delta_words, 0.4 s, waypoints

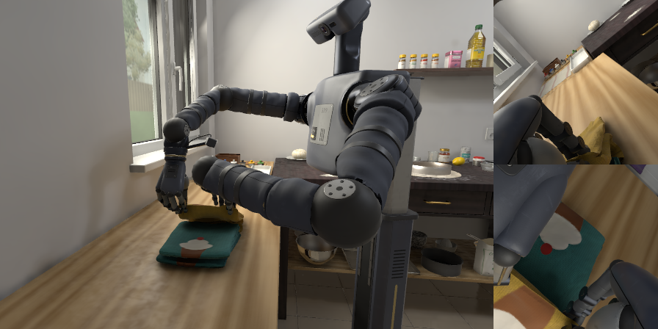R -184 261 773, 6 91 41, -12 41 -90, 1, tips 15 35 125, 22 50 126, 7 53 126, -13 47 122, -28 49 109. L -44 255 762, 5 91 40, -12 41 -91, 2, tips 15 -35 125, 21 -51 126, 4 -53 126, -13 -48 122, -28 -49 109. Base. Camera 1206, 0 17 99, 100 0 0

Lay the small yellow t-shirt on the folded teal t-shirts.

R left 13 up 15 near 102 tipaway 0 close 1t505540479i497478489m498487493r500501500l500500500 L left 12 up 16 near 101 tipaway 1 close 2t506459478i497523489m501513493r500502500l500500500 B500500500
